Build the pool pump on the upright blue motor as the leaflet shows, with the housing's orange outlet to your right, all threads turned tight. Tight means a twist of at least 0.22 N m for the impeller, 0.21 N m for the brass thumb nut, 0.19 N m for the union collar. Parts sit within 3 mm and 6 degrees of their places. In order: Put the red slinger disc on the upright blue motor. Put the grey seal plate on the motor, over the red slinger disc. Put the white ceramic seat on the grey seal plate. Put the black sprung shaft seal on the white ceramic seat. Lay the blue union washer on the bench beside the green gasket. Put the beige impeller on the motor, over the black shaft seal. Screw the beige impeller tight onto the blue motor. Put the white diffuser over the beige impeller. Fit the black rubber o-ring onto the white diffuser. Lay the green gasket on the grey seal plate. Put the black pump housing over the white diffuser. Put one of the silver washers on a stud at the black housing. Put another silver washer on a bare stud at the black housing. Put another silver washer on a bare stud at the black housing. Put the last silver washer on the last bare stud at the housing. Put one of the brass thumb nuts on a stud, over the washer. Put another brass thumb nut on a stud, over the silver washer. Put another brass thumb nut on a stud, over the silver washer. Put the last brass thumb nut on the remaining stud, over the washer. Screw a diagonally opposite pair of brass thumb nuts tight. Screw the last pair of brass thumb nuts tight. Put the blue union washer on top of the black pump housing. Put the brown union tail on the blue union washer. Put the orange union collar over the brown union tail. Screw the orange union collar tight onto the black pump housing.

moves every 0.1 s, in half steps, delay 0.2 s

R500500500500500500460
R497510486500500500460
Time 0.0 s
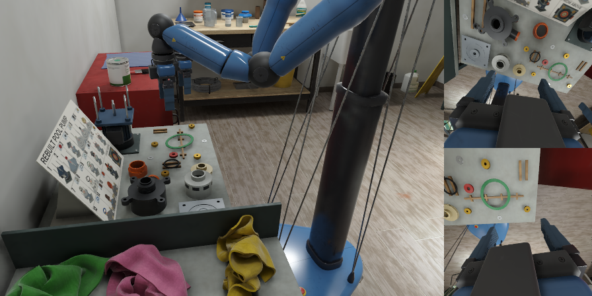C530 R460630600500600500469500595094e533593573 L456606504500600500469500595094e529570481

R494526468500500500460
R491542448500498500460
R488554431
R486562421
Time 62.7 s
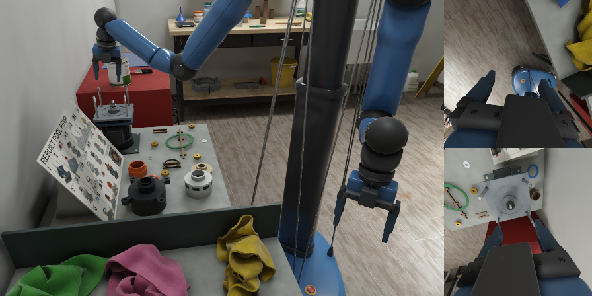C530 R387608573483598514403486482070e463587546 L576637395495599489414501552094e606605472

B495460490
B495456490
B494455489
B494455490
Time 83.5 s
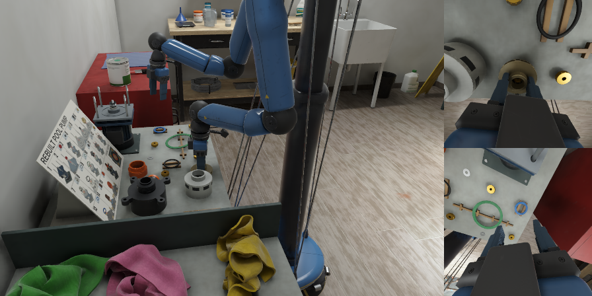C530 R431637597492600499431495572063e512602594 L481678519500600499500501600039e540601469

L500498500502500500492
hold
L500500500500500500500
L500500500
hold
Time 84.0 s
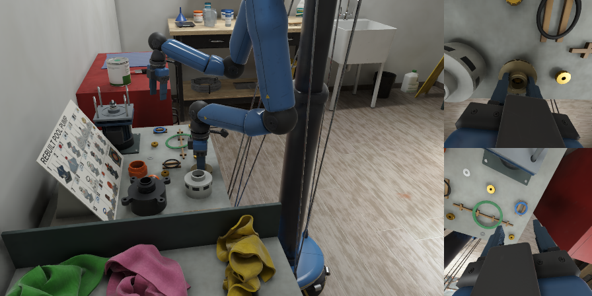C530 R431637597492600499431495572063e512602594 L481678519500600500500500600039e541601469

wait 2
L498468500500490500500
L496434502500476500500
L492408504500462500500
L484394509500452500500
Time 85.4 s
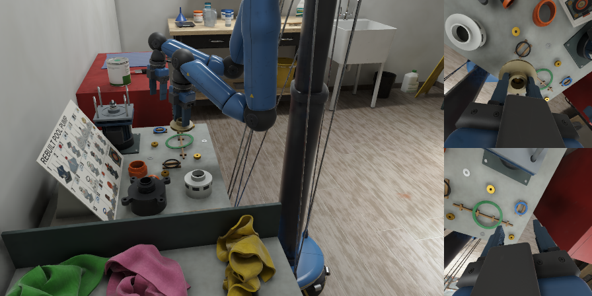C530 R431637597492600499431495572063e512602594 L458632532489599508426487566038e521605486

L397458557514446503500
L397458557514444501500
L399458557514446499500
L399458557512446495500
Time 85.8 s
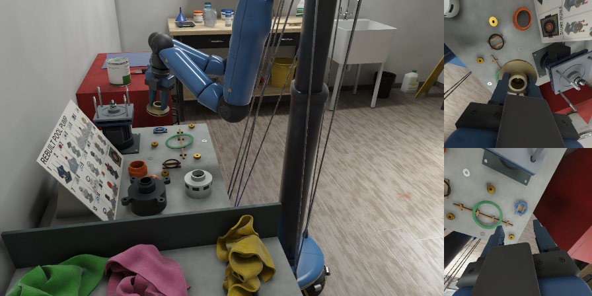C530 R431637597492600499431495572063e512602594 L435622545482598513406479528038e501602500

L401460555508446492500
L403462555503446488500
L409474551499450484500
L416486546495454480500
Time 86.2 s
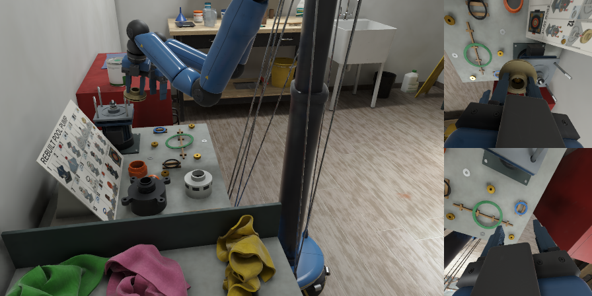C530 R431637597492600499431495572063e512602594 L413614557482598512402484486038e479591513

L430506538495458480500
L445528529493462484500
L457542524493466486500
L475544515495472490500
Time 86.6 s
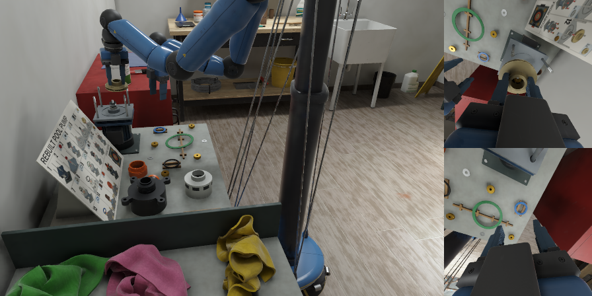C530 R431637597492600499431495572063e512602594 L395613567495600504412497453038e462574524

L490544507498480498500
L498536502500488502500
L502520500
L502508500
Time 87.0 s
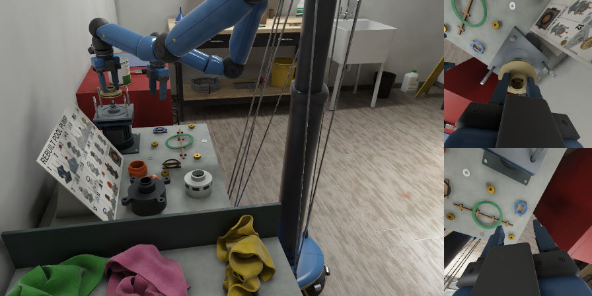C530 R431637597492600499431495572063e512602594 L390622570500600500422500437038e458567526

L500506500
L500504500
L500502500
hold
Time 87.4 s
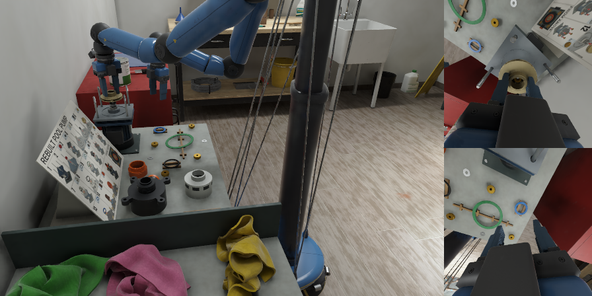C530 R431637597492600499431495572063e512602594 L390624569499600500423500436038e458567526

hold
hold
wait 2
L502508500
L502514500500498498500
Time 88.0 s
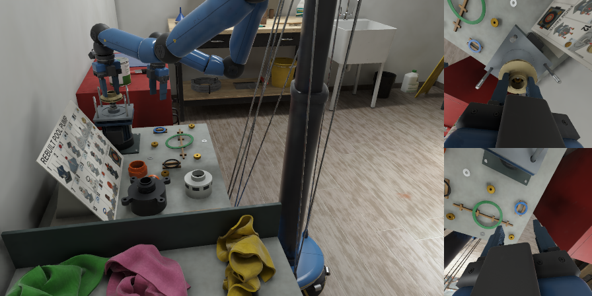C530 R431637597492600499431495572063e512602594 L390624569499600500423500437038e458567526

L502510500
L500502498500500500500
hold
L502498500
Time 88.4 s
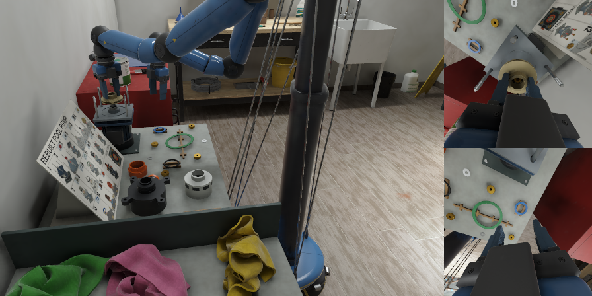C530 R431637597492600499431495572063e512602594 L390626569500600500423500436038e457567526

hold
hold
L500504500
L500506500
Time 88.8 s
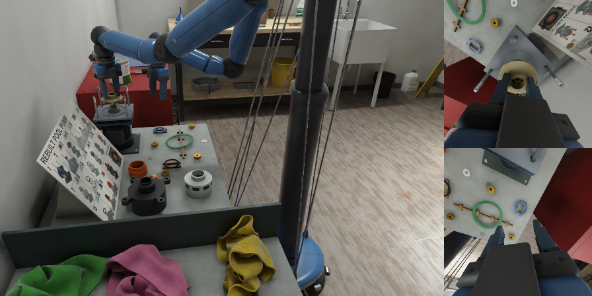C530 R431637597492600499431495572063e512602594 L390626569500600500423500436038e458567526

hold
L500500500
hold
hold
L500500500500548500500
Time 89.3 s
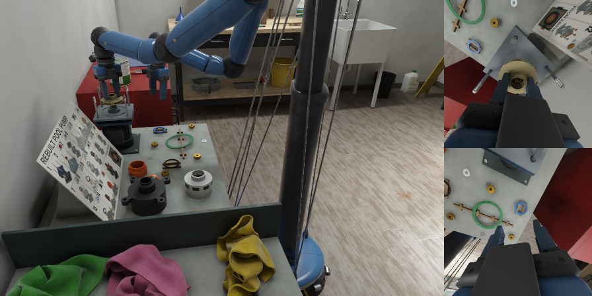C530 R431637597492600499431495572063e512602594 L390627569500600500423500436038e457567526

L500500500500598500500
L500500500500614500500
L500500500500616500500
L502500500500616500500
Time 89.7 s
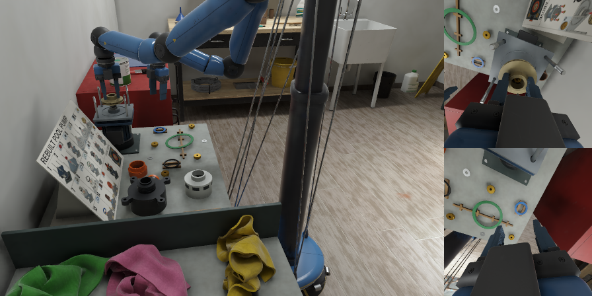C530 R431637597492600499431495572063e512602594 L390627569500600500400500500038e457567527

L502500500500614500500
L502500500500616500500
L502500500500616500500
L502500500500616500500
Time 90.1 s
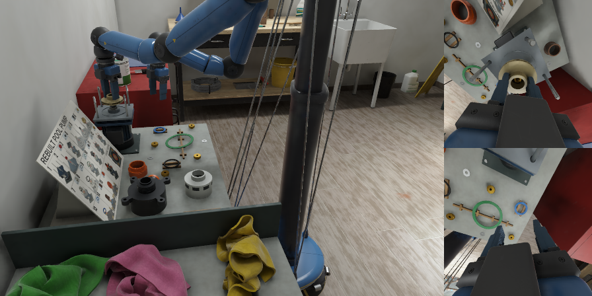C530 R431637597492600499431495572063e512602594 L390627569500600500436500577038e457567527

L502500500500616500500
L502500500500614500500
L502500500500616500500
L502500498500616500500
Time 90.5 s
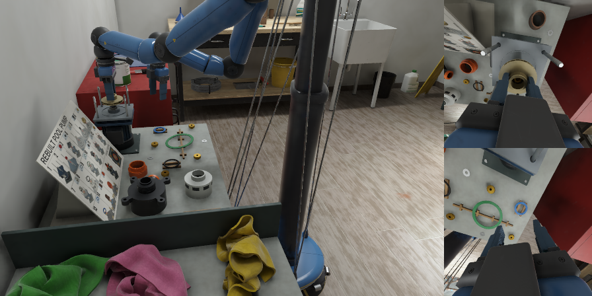C530 R431637597492600499431495572063e512602594 L390627570500600500519500598038e457567527

L502500498500616500500
L502500498500616500500
L502500498500614500500
L502500498500614500500
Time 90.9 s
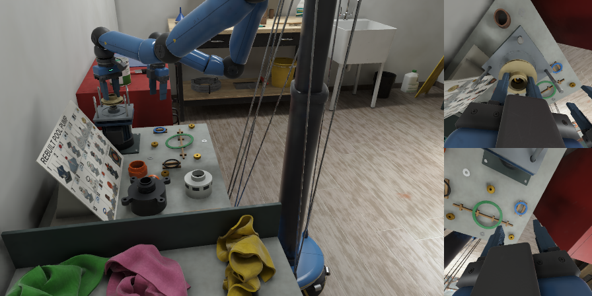C530 R431637597492600499431495572063e512602594 L390627570499600500582500557038e458567527

L502500498500616500500
L502500498500616500500
L502500498500614500500
L500500498500614500500
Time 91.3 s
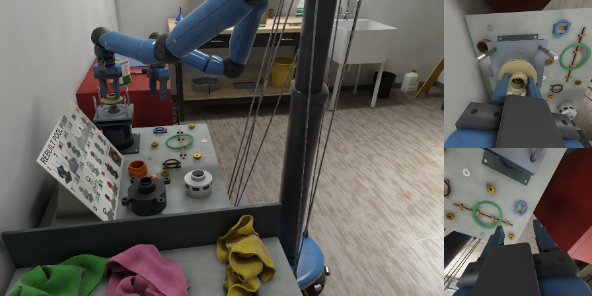C530 R431637597492600499431495572063e512602594 L390627570500600500596500473038e458567526

L500500498500616500500
L500500498500616500500
L500500498500616500500
L500500498500614502500
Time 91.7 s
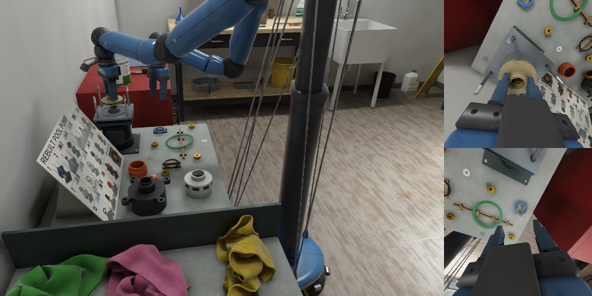C530 R431637597492600499431495572063e512602594 L390627570500600500540500408038e458567526

L500500498500606502500
L500500500500566500500
L500500500500524500500
hold
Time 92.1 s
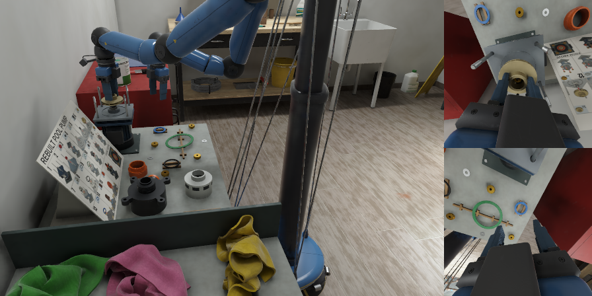C530 R431637597492600499431495572063e512602594 L390628569500600500470500405038e458567526

hold
L500500500500500500510
L500500500500500500508
hold
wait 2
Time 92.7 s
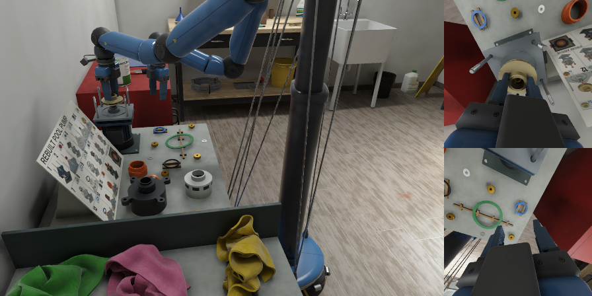C530 R431637597492600499431495572063e512602594 L390628569500600500468500405038e458567526

hold
L500498500500492500500
L500498500500450500500
L500498500500406500500
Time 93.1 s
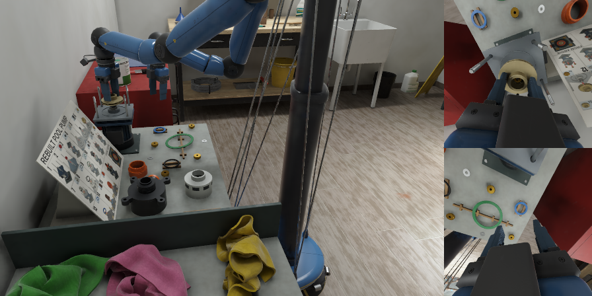C530 R431637597492600499431495572063e512602594 L390628569500600500470500405046e458567526

L500498500500388500500
L502498500500384500500
L502500498500382500500
L500500500500382500500
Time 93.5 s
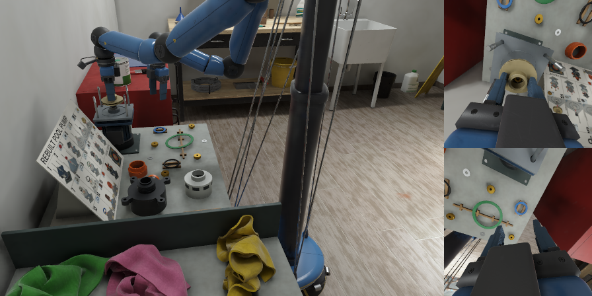C530 R431637597492600499431495572063e512602594 L390627569500600500547500412046e458567526

L500498500500384500500
L500498500500384500500
L500500500500384500500
L500500500500384500500
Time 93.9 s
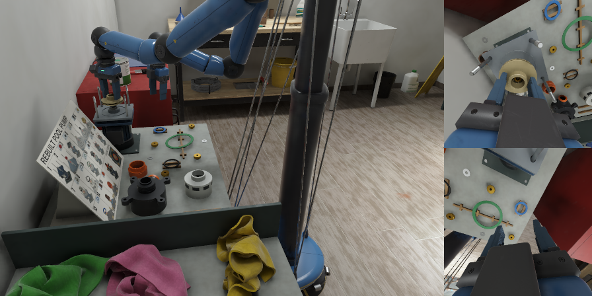C530 R431637597492600499431495572063e512602594 L390627569499600500600501492046e458568526

L502498500500382500500
L502498500500382500500
L500500500500384500500
L500500500500384500500
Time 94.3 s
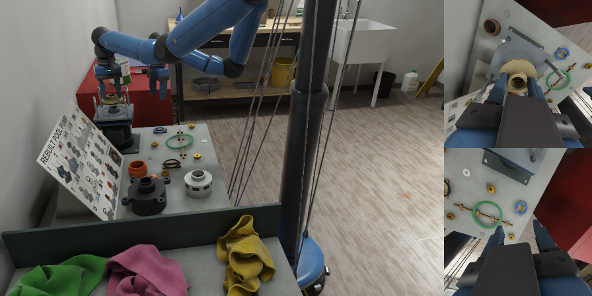C530 R431637597492600499431495572063e512602594 L390627569499600500576501565046e458567527

L500500498502382500500
L500500498502384500500
L500500500500384500500
L500498502500384500500
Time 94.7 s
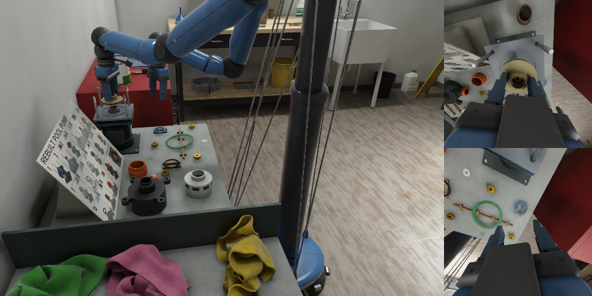C530 R431637597492600499431495572063e512602594 L390627569500600500498500600046e458567526

L502498500500384500500
L502500500500384500500
L500500500500382500500
L500498500502382500500
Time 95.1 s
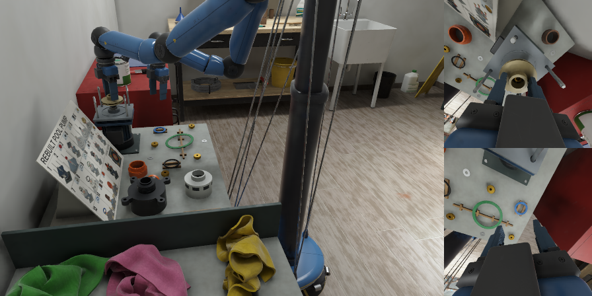C530 R431637597492600499431495572063e512602594 L390627569500600500421500561046e458567527

L500498500502384500500
L502500500500384500500
L500500500500382500500
L500500500500390500500
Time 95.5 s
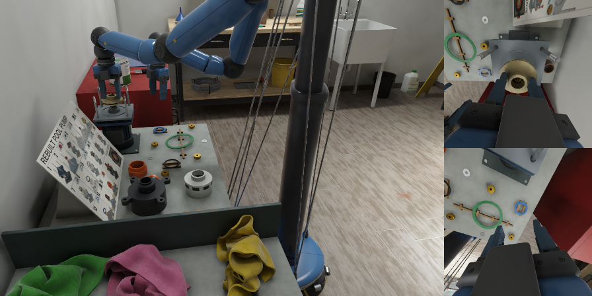C530 R431637597492600499431495572063e512602594 L390627569500600500403500477046e458567526

L500498500500434500500
L500498500500478500500
hold
hold
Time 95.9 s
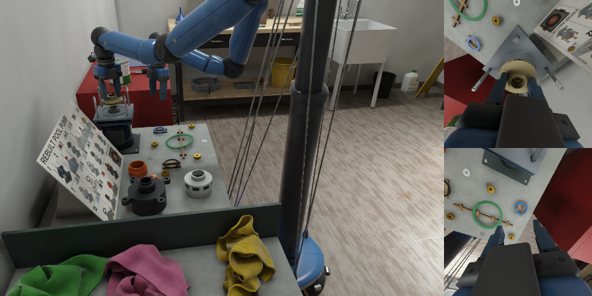C530 R431637597492600499431495572063e512602594 L390627569500600500428500431046e458567526

L502500500500500500486
hold
hold
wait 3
L500500500500508500500
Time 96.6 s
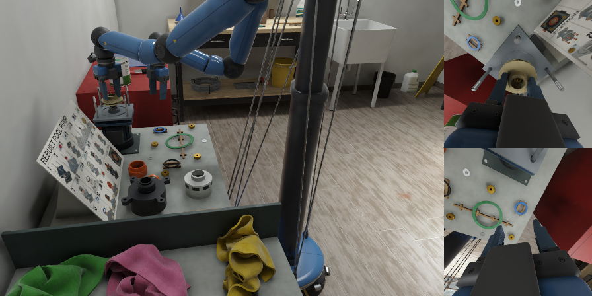C530 R431637597492600499431495572063e512602594 L390627569500600500428500431039e458567526

L500500500500550500492
L500500500500594500500
L500500500500612500500
L500500500500616500500
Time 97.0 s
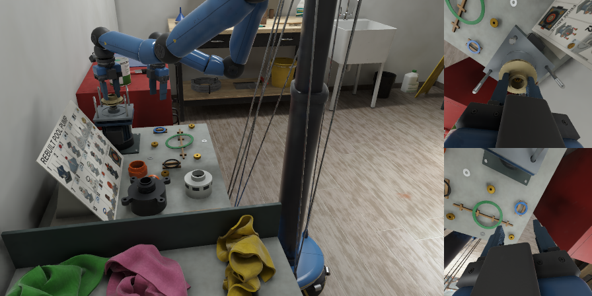C530 R431637597492600499431495572063e512602594 L390627569500600500412500452039e458567526

L500500500500618500500
L502500500500618500500
L502500500500616500500
L502500500500610500500
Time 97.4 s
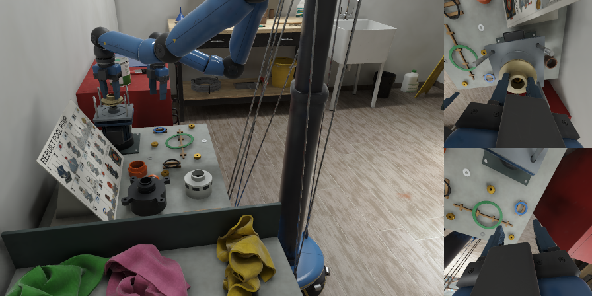C530 R431637597492600499431495572063e512602594 L390627569500600500407500538039e457567526

L502500500500584500500
L502500500500554500500
L502500500500542500500
L502500500500540500500
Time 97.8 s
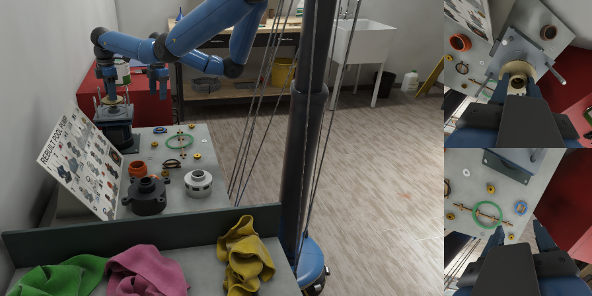C530 R431637597492600499431495572063e512602594 L390627569500600500455500589039e457567527

L502500500500538500500
L502500500500544500500
L502500500500572500500
L502500500500600500500
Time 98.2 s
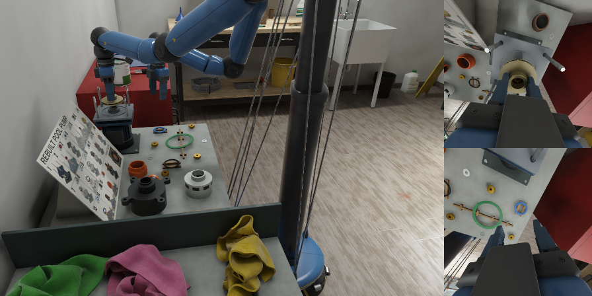C530 R431637597492600499431495572063e512602594 L390627569500600500484500599039e457567527

L502500498500612500500
L502500498500616500500
L502500498500618500500
L502500498500618500500
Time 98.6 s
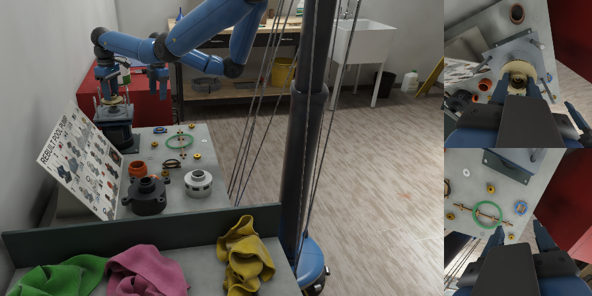C530 R431637597492600499431495572063e512602594 L390627570500600500556500583039e457567527

L502500498500616500500
L502500498500616500500
L502500498500616500500
L502500498500616500500
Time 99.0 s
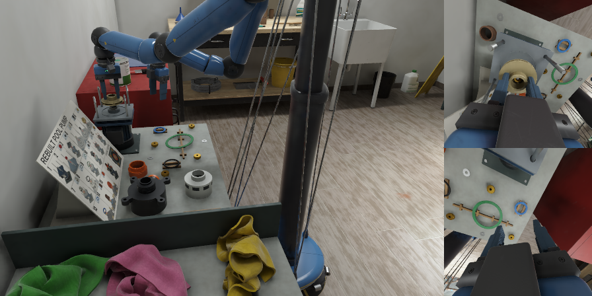C530 R431637597492600499431495572063e512602594 L390628570500600500600500508039e458567527

L500500498500618500500
L500500498500618500500
L500500498500616500500
L500500498500616500500
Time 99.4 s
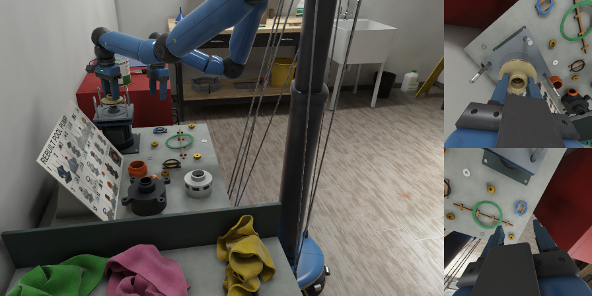C530 R431637597492600499431495572063e512602594 L390628570500600500568500427039e458567527

L500500498500616500500
L500500498500608500500
L500500498500568500500
L500500500500524500500
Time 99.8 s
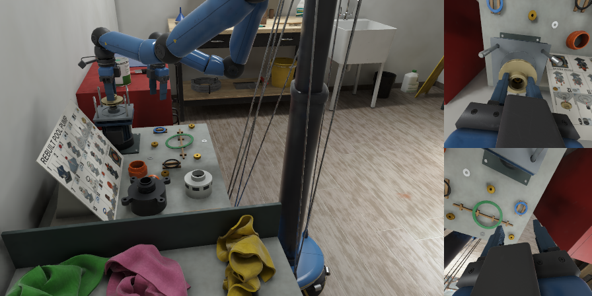C530 R431637597492600499431495572063e512602594 L390628569500600500487500401039e458567526

hold
hold
hold
hold
hold
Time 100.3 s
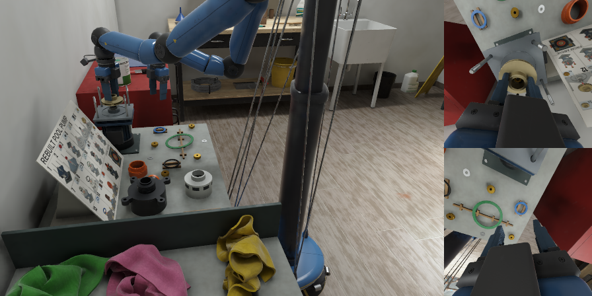C530 R431637597492600499431495572063e512602594 L390628569500600500468500405039e458567526

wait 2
L500500500500512500500
L500500500500520500500
L500500500500516500500
L502500502500508500500
hold
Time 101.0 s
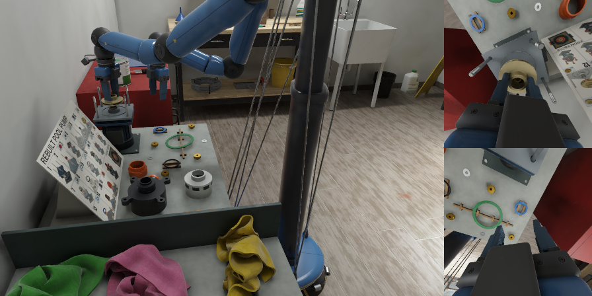C530 R431637597492600499431495572063e512602594 L390628569500600500458500409039e458567526

hold
L502500502500500500510
L500500502500500500508
hold
hold
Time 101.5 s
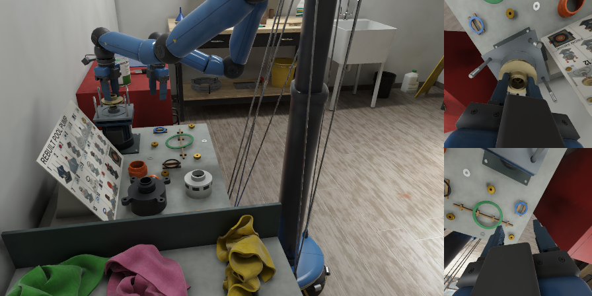C530 R431637597492600499431495572063e512602594 L390628569500600500458500409039e458567526

hold
hold
hold
hold
L502498500500474500500
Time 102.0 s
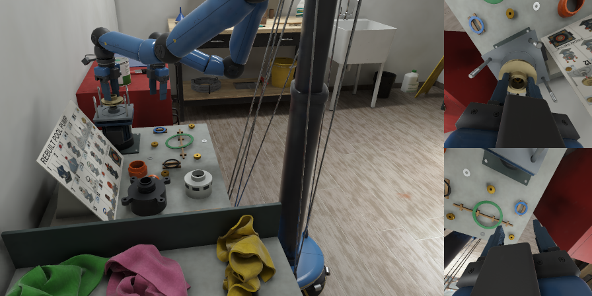C530 R431637597492600499431495572063e512602594 L390628570500600500458500409049e458567527

L502498498500430500500
L500500498500400500500
L500500498500392500500
L500498500500390500500
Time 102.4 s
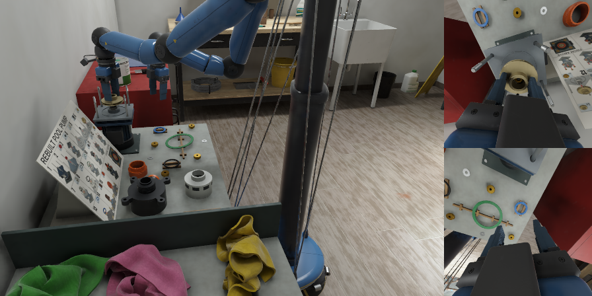C530 R431637597492600499431495572063e512602594 L390628570500600500491500400047e458567527

L500498500500388500500
L500500500500390500500
L500500500500390500500
L500500500500390498500
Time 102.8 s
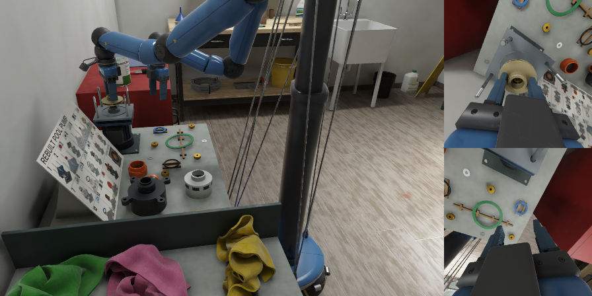C530 R431637597492600499431495572063e512602594 L390628570500600500576500435047e458568526

L500498500500390498500
L502498500500390500500
L502500500500388500500
L502500500500390500500
